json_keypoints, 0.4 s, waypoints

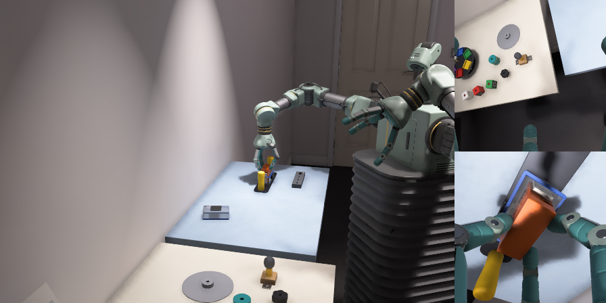R 451 -434 877, -1 0 -100, 87 -48 -1, 38, tips 0 -28 147, 23 14 146, -23 14 146. L 412 245 1177, 74 -23 -63, -31 -95 -2, 142, tips 0 82 147, 71 -41 147, -71 -41 147. Base. Camera 1034 1256 1483, -23 -93 -29, -97 24 -1
{"right": {"points": [451.6, -434.3, 997.2, 425.2, -419.8, 877.4, 476.2, -448.1, 876.9], "thumb": [0.0, -28.2, 146.6], "index": [22.7, 14.0, 146.3], "middle": [-22.8, 13.6, 146.0]}, "left": {"points": [322.8, 272.8, 1252.8, 386.6, 168.3, 1175.4, 436.6, 322.5, 1178.4], "thumb": [0.0, 82.0, 146.6], "index": [71.1, -41.0, 146.5], "middle": [-71.1, -41.0, 146.5]}, "base": [0.0, 0.0, 0.000]}

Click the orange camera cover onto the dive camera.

{"right": {"points": [451.9, -432.6, 992.2, 432.2, -421.7, 872.3, 470.2, -442.7, 872.0], "thumb": [0.0, -22.5, 144.9], "index": [20.5, 9.5, 145.2], "middle": [-21.6, 9.9, 145.0]}, "left": {"points": [322.8, 272.9, 1252.9, 386.5, 168.5, 1175.4, 436.5, 322.6, 1178.4]}, "base": [-0.1, 0.1, 0.000]}
